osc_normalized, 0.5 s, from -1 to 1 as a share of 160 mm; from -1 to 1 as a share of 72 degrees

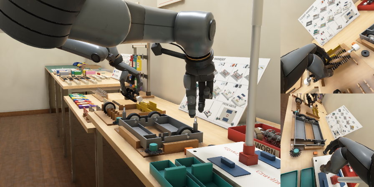R 466 -220 973, 0 -1 -100, 65 76 -1, 50, tips 17 13 123, 27 80 125, 6 80 124, -13 41 66. L 484 349 935, 0 0 -100, -100 1 0, 36, tips 16 -20 123, 26 -73 125, 6 -73 124, -13 -41 58. Base. Camera 84 -846 1130, 34 92 -16, 94 -35 0

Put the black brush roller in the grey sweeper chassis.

[0.000, 0.000, 0.000, 0.000, 0.000, 0.000, -0.05, 0.000, 0.000, 0.000, 0.000, 0.000, 0.000, 0.000, 0.000, 0.000, 0.000, 0.000, 0.000, -0.030, -0.662, 0.090, 0.000, 0.000, 0.000, 0.57, 0.000, 0.000, 0.000, 0.000, 0.000, 0.000, 0.000, 0.000, 0.000, -0.001, -0.010, -0.009, 0.000, 0.000, 0.000]
